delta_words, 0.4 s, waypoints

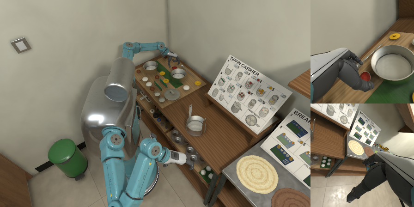R 28 895 389, 0 100 0, 100 0 -5, 96, tips 15 -12 123, 21 106 124, 4 106 125. L 69 1107 1391, 5 98 -18, -95 -1 -31, 43, tips 15 -7 124, 15 -86 125, 6 -44 74. Base. Camera 1947, -6 75 65, 100 9 0

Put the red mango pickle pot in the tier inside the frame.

R right 0t500500500i500500500 L left 4 down 10 away 28 tipaway 0 close 1t500500500i500500500m500500500 B500500500
